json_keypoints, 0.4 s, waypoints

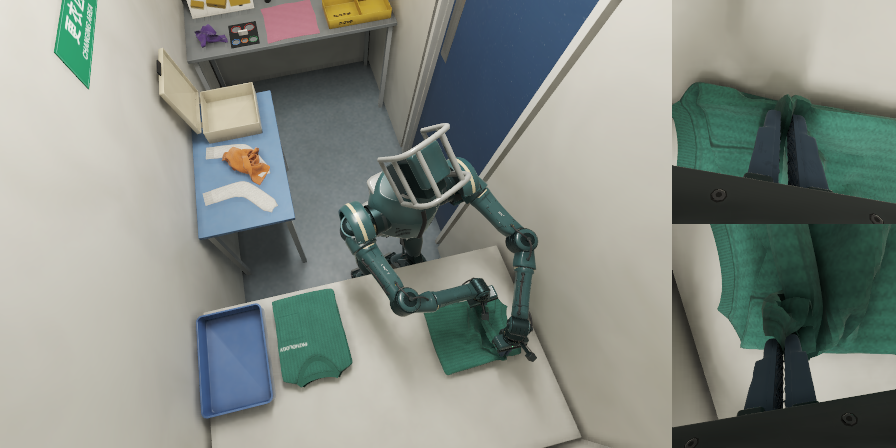R 472 166 86, 24 32 -92, -14 -92 -36, 4. L 666 128 85, 36 -9 -93, -22 -98 1, 8. Base. Camera 457 -450 1505, -37 14 -92, 43 90 -3
{"right": {"points": [442.8, 127.8, 196.1, 473.7, 177.0, 90.4, 470.3, 154.6, 81.8]}, "left": {"points": [621.9, 138.1, 196.2, 662.6, 114.0, 85.0, 668.7, 141.5, 84.9]}, "base": [0.0, 0.0, 0.000]}

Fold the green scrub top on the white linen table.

{"right": {"points": [450.0, 158.4, 162.0, 479.6, 207.5, 56.1, 476.9, 189.1, 48.7]}, "left": {"points": [628.7, 170.7, 161.6, 669.0, 147.5, 50.2, 674.8, 173.4, 50.1]}, "base": [0.0, -0.1, 0.000]}
